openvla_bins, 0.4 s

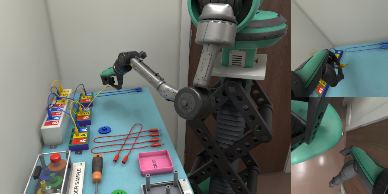R 481 298 1393, 66 75 8, -62 48 63, 96, tips 15 -12 123, 21 106 124, 4 106 125, -13 107 122, -28 104 102. L -142 -39 1090, -6 81 59, 74 43 -51, 1, tips 18 -35 106, 19 -57 107, 6 -45 63, -10 -43 56, -22 -42 51. Base. Camera 1319, -3 -91 -42

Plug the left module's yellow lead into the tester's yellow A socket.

128 128 128 128 128 128 255 128 128 128 128 128 128 128 128 128 128 128 128 128 128 128 76 103 98 94 136 199 0 128 126 127 128 128 128 128 128 129 128 128 128 128 128 128 128 128 128
